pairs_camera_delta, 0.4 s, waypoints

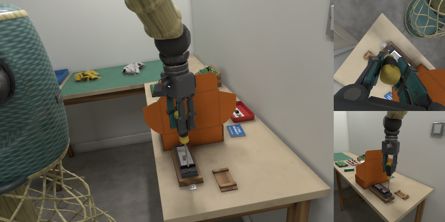R 43 33 723, 13 89 43, -55 -30 78, 31. Camera 549, -12 -90 -42

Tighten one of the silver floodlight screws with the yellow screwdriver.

position x=+1 y=+1 z=+3 rotation rx=+3.7 ry=+26.3 rz=+12.8 grip=-9
